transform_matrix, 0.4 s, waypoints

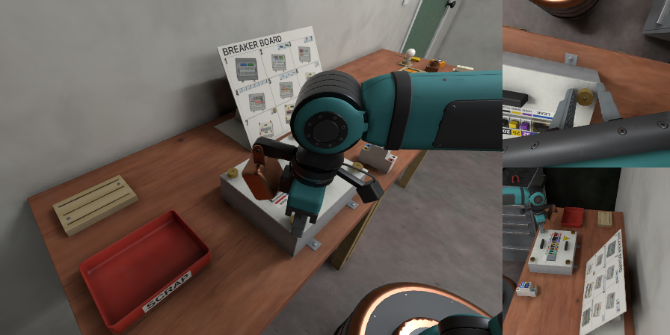R 519 74 84, 0 0 -100, -9 100 0, 32. Base. Camera 488 373 460, 31 -69 -66, -90 -43 3
matrix: -0.996 -0.085 -0.001 0.519 -0.085 0.996 -0.002 0.074 0.001 -0.002 -1.000 0.084; gripper: 0.032
base: 0.000 0.000 0.000

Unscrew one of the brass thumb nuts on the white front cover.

matrix: -0.996 -0.084 -0.002 0.543 -0.084 0.996 -0.002 0.084 0.002 -0.001 -1.000 0.084
